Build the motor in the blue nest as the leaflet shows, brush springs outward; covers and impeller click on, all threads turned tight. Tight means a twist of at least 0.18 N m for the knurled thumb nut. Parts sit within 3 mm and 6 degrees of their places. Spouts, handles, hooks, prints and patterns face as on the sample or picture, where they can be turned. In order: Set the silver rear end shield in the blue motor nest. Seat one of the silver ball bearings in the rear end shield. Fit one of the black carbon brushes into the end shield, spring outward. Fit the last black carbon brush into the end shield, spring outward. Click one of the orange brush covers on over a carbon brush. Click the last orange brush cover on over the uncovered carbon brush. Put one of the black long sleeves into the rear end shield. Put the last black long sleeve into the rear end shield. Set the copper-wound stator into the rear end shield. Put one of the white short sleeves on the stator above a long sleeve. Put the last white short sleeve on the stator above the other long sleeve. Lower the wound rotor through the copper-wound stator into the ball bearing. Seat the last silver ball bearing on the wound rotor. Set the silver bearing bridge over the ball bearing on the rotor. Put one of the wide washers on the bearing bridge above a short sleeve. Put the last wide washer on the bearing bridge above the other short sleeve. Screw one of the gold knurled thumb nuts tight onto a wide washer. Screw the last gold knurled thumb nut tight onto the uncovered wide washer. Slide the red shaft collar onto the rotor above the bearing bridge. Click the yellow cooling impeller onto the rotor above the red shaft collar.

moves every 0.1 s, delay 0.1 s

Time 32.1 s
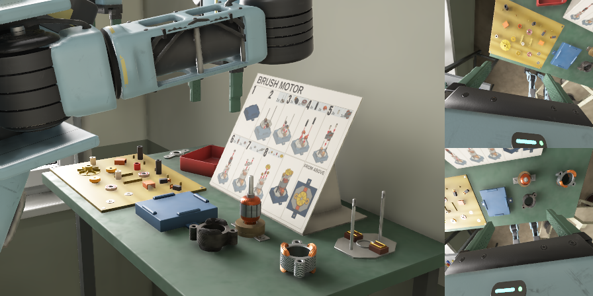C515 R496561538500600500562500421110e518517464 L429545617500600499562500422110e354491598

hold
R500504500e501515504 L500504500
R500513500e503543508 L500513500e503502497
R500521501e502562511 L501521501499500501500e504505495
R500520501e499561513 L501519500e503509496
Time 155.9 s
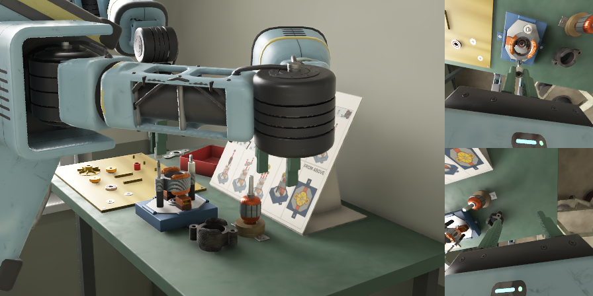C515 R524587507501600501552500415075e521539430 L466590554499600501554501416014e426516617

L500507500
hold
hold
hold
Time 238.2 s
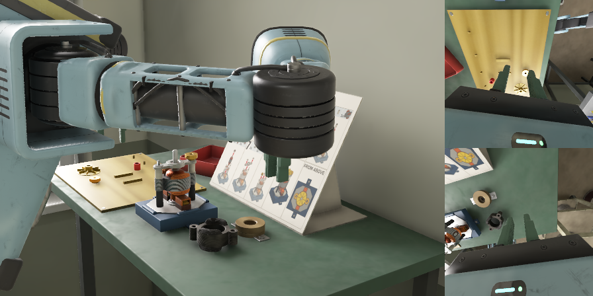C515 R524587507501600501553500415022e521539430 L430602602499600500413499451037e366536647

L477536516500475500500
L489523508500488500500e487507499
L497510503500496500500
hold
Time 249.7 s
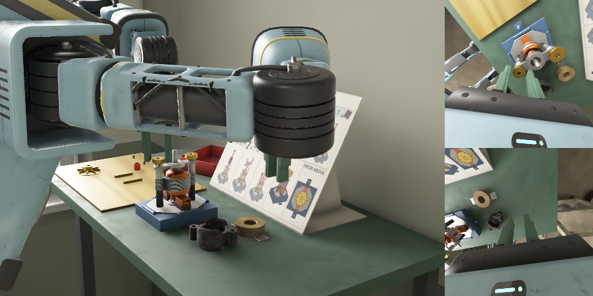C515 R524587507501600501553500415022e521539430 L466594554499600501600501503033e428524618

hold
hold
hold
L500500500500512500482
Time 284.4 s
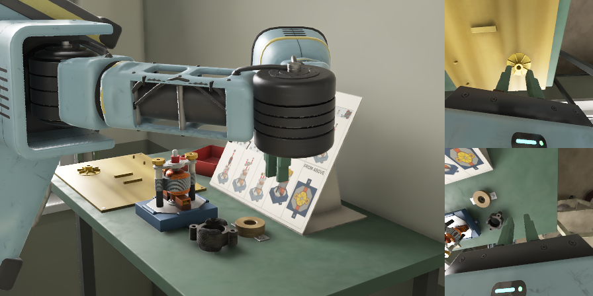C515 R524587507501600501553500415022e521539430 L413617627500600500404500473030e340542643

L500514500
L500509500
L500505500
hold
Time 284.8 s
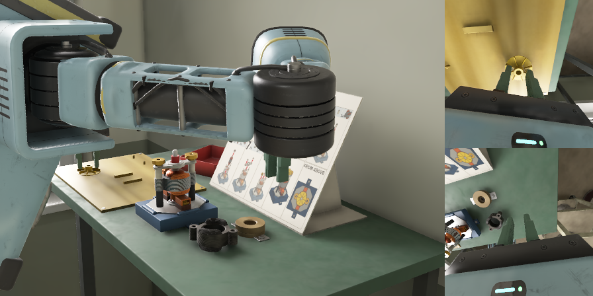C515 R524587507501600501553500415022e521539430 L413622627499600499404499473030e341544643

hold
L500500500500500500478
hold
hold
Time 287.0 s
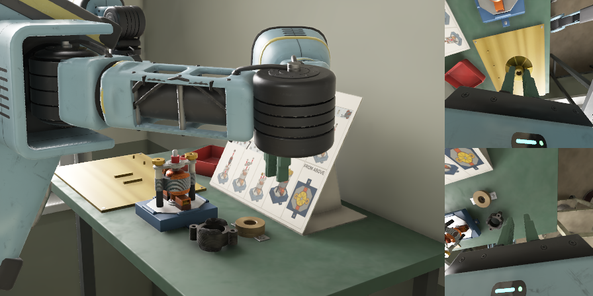C515 R524587507501600501553500415022e521539430 L449582587499600501401499487017e395525641

L536500459500505500500e552497475
L536500459500504500500e549497471
L536500460500504499500
L534500463500504499500
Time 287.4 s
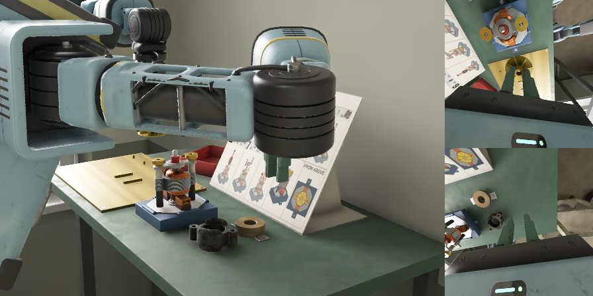C515 R524587507501600501552500415022e521539430 L465582570499600501400499494017e416524629

L529502468500504500500
L520506477
L512510487
L505508495
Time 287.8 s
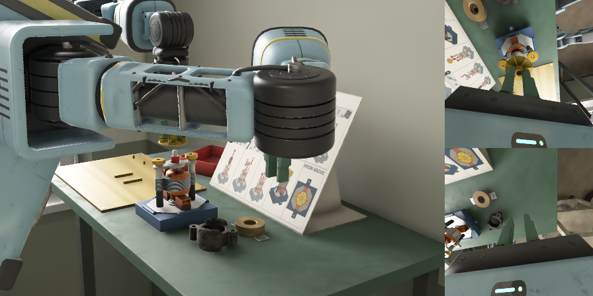C515 R524587507501600501553500415022e521539430 L474585559498600501400499498017e427526620

hold
hold
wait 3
L499500501
hold
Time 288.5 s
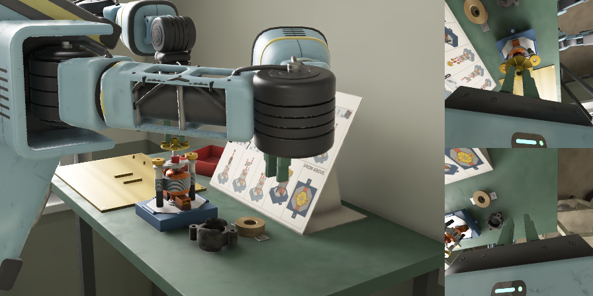C515 R524587507501600501553500415022e521539430 L474585559499600501400499498017e427527620

hold
hold
L500504500500501500500
L500509500
L500512499e500504501
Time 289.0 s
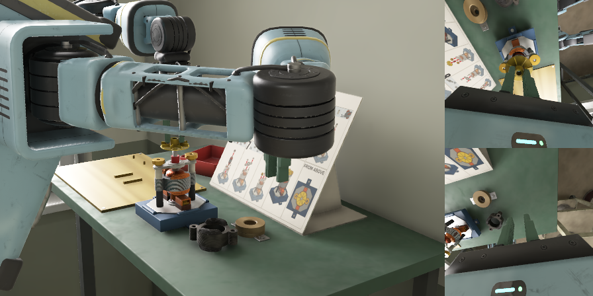C515 R524587507501600501552500415022e521539430 L474586559499600501400499498017e427527620

L500512499e500504501
L500508500e499503502
Le500501500
L500502500500500500500
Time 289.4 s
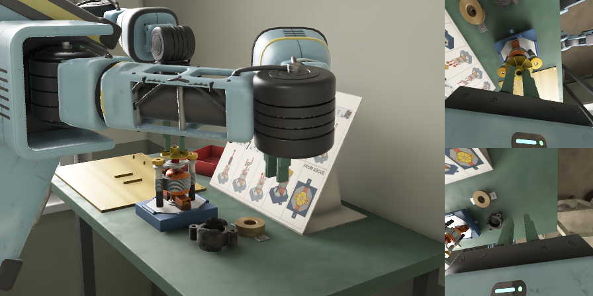C515 R524587507501600501552500415022e521539430 L474590559499600501400499498017e427529620

hold
L500503501
L499507501
L499511501500500501500
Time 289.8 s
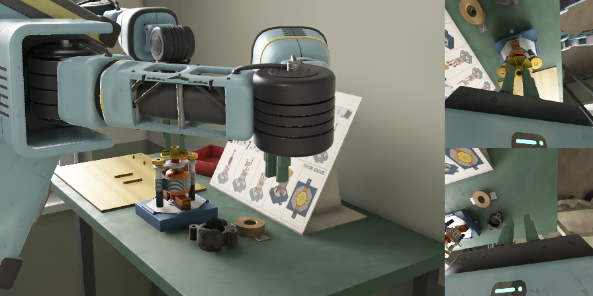C515 R524587507501600501553500415022e521539430 L474590559499600501400499499017e427529620

L499516501
L498520501501500502500
L498520502
hold
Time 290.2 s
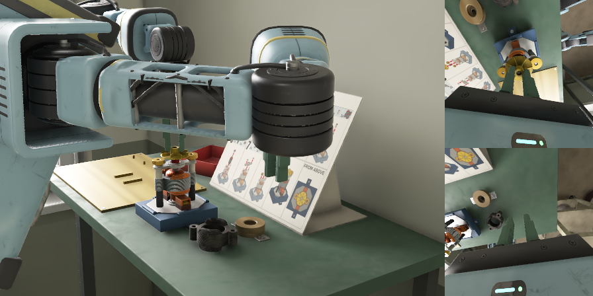C515 R524587507501600501553500415022e521539430 L474590559500600501400500499017e427529620

hold
hold
R501500501500500500540 L499512501500500501500
R501500501500500500540 L499506501
R501500501500500500540 L500503500500500500500
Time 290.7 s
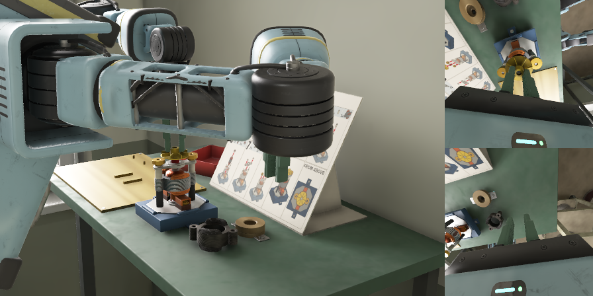C515 R524587507501600501553500415035e521539430 L474590559500600501400500499017e427529620

R501500500500500500538 L500502500500500500510
L500502500500500500508
hold
L500500500
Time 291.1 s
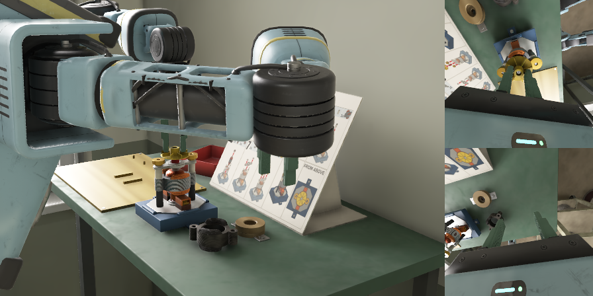C515 R524587507501600501553500415062e521539430 L474591559499600501400499499025e427529620

hold
hold
L500498501
L496489505500497500500
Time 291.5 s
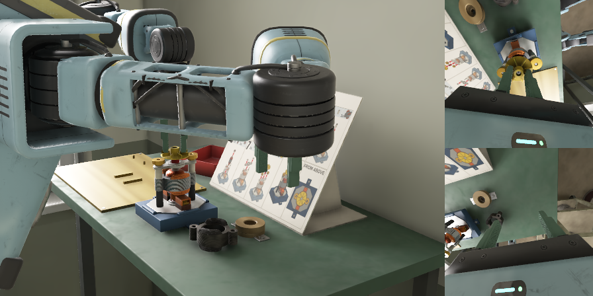C515 R524587507501600501553500415080e521539430 L474591559500600501400500499025e427529620

L491480513500493500500
L482484527500485500500e475487522
L475494540500478500500e464491530
L469499548500473500500e455497534
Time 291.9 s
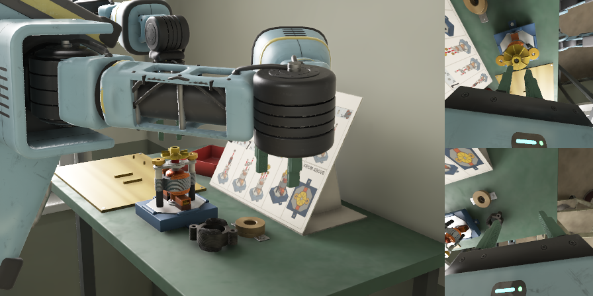C515 R524587507501600501553501415080e521539430 L470585565500600501401500487025e422526625

L466500552500471500540e448500534
L465501553500470501540e445502531
L465500553500470501540e442503526
L465500553500470501534e440503521
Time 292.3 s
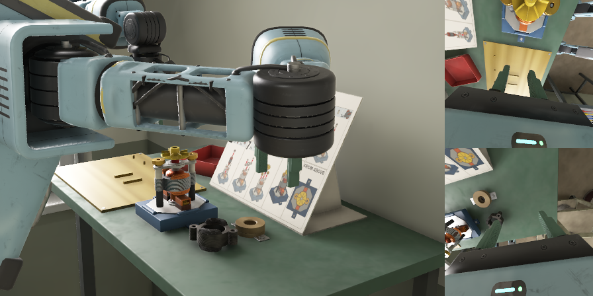C515 R524587507501600501553500415080e521539430 L454585589499600501418500443053e394526642

L465500552500471500500e439504516
L467500550500472500500e443504510
L470501546500474500500e450505505
R500500500 L478506533500481501500e463506503
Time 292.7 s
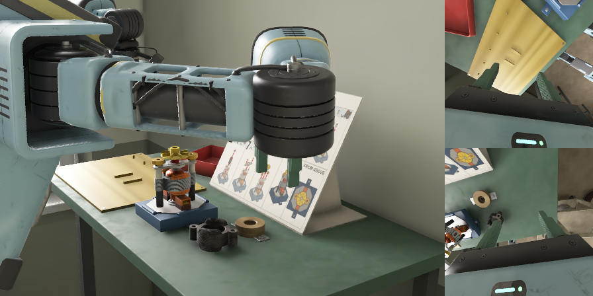C515 R524587507501600501553500415080e521539430 L440584611500600500449500414079e369527647

L487511520500489501500
L495508509
L499503503500499500500
hold
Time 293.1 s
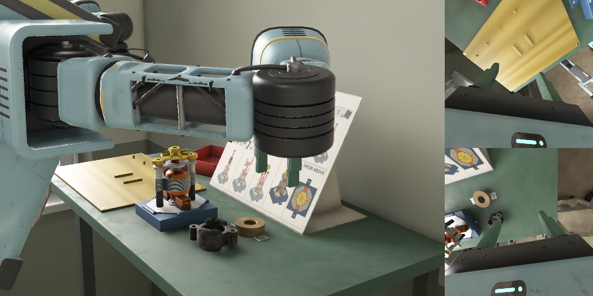C515 R524587507501600501552500415080e521539430 L435587619499600500462499407079e363529647

hold
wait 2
L501500499
hold
hold
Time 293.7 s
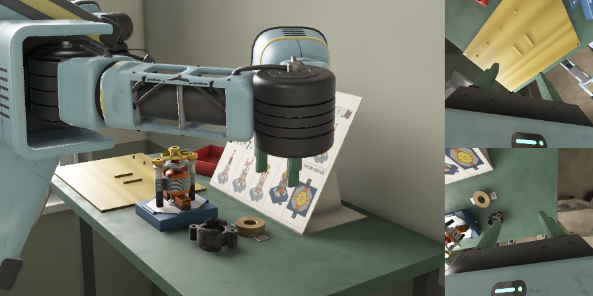C515 R524587507501600501553500415080e521539430 L435588618499600499462499407079e363529647

hold
hold
hold
hold
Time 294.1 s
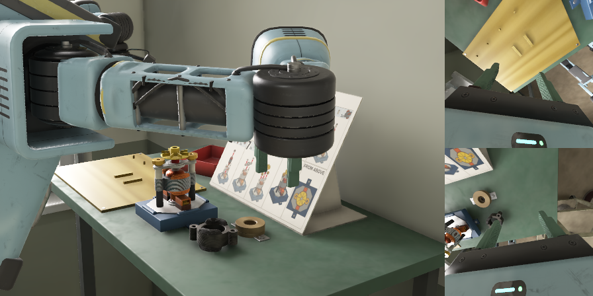C515 R524587507501600501553500415080e521539430 L435588618499600499462499407079e363529647

hold
hold
hold
hold
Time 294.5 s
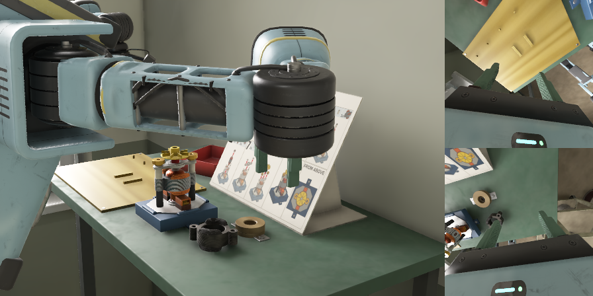C515 R524587507501600501553500415080e521539430 L435588618499600499462499407079e363529647

done
